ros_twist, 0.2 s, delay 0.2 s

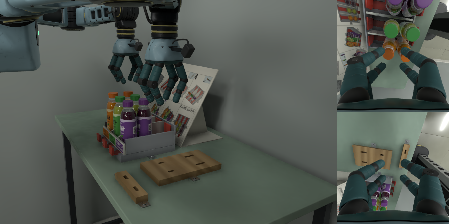R 363 -251 245, 0 1 -100, -99 -17 0, 30, tips 18 -23 131, 19 23 131, -19 23 131, -19 -23 131. L 412 98 235, 1 2 -100, -99 -13 -1, 30, tips 19 23 131, 19 -23 131, -19 -23 131, -19 23 131. Base. Camera 37 -835 397, 48 83 -27, 87 -50 1

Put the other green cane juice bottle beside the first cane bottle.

right_twist: {linear: {x: 0.000, y: 0.002, z: 0.000}, angular: {x: 0.00, y: 0.00, z: 0.00}}
right_gripper: {position: 0.029}
right_thumb: {thumb_x: 0.000, thumb_y: 0.000, thumb_z: 0.000}
right_index: {index_x: 0.000, index_y: 0.000, index_z: 0.000}
right_middle: {middle_x: 0.000, middle_y: 0.000, middle_z: 0.000}
right_ring: {ring_x: 0.000, ring_y: 0.000, ring_z: 0.000}
left_twist: {linear: {x: -0.063, y: 0.243, z: 0.007}, angular: {x: -0.04, y: -0.01, z: 0.00}}
left_gripper: {position: 0.030}
left_thumb: {thumb_x: 0.000, thumb_y: 0.000, thumb_z: 0.000}
left_index: {index_x: 0.000, index_y: 0.000, index_z: 0.000}
left_middle: {middle_x: 0.000, middle_y: 0.000, middle_z: 0.000}
left_ring: {ring_x: 0.000, ring_y: 0.000, ring_z: 0.000}
cmd_vel: {linear: {x: 0.000, y: 0.000}, angular: {z: 0.00}}
